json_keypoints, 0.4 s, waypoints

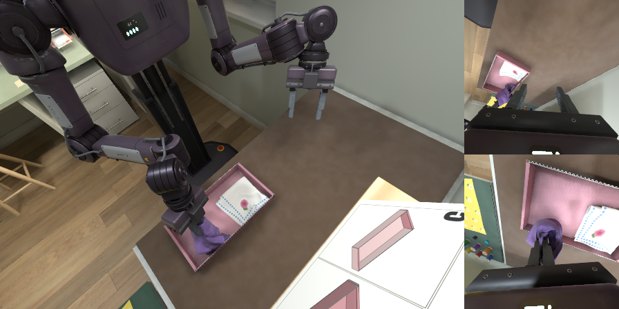R 478 -229 149, 31 -15 -94, -29 92 -25, 4. L 493 178 273, 27 -38 -88, 84 54 2, 60. Base. Camera 696 -196 736, -46 28 -84, 68 72 -14
{"right": {"points": [440.7, -210.6, 261.4, 481.6, -240.1, 151.8, 474.6, -217.9, 145.9]}, "left": {"points": [461.0, 223.7, 379.1, 526.7, 199.6, 273.8, 459.7, 156.4, 272.0]}, "base": [0.0, 0.0, 0.000]}

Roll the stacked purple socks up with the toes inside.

{"right": {"points": [439.1, -209.9, 312.0, 483.1, -234.8, 202.8, 477.2, -216.3, 198.0]}, "left": {"points": [461.0, 223.6, 379.1, 526.7, 199.5, 273.8, 459.8, 156.3, 272.0]}}
